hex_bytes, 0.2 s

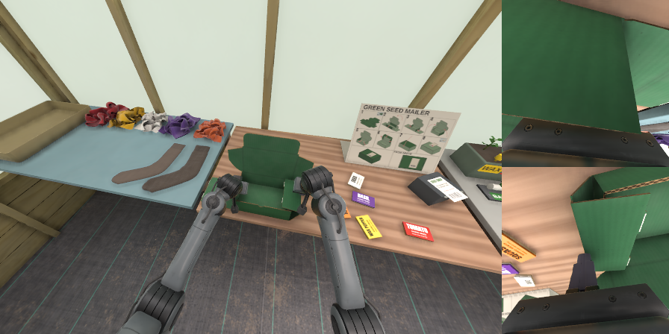R 209 580 400, 9 90 42, -97 0 23, 0. L -48 649 472, 12 81 57, -98 1 20, 7. Base. Camera 672, 0 73 68, 100 0 0

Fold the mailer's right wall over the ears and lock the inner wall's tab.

777901765958799754FEA800800800800800800FEB800800800
